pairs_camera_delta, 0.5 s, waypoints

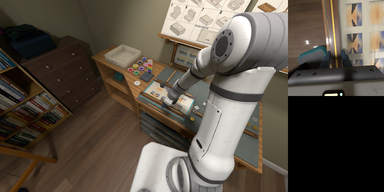R 147 59 750, -21 48 85, 57 -64 51, 29. Base. Camera 1526, 0 -62 -78

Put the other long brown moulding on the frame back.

position x=+1 y=+12 z=+15 rotation rx=+0.1 ry=+0.2 rz=+0.4 grip=-8 | base forward=+0 left=+0 turn_left=+0.0
